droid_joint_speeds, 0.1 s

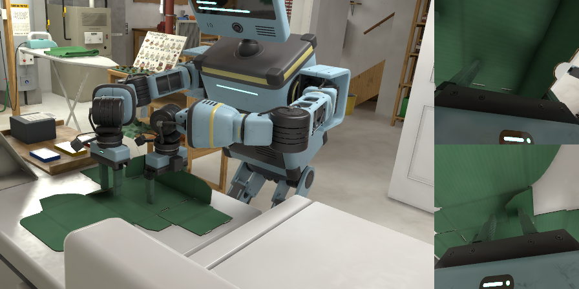R joints 112 2 -78 48 78 -93 45, 637 -34 32, 0 2 -100, -1 -100 -2, 47. L joints 115 20 -91 88 89 -88 -20, 523 59 16, -3 -1 -100, -100 -2 3, 107. Torso joints 384. Base. Camera 1234 807 517, -73 -60 -33, -65 76 7

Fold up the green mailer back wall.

[0.00, 0.02, 0.00, 0.03, 0.00, -0.01, 0.01, 0.57, 0.00, 0.00, 0.00, 0.00, 0.00, 0.00, 0.00, 0.02, 0.000, 0.000, 0.000, 0.00]
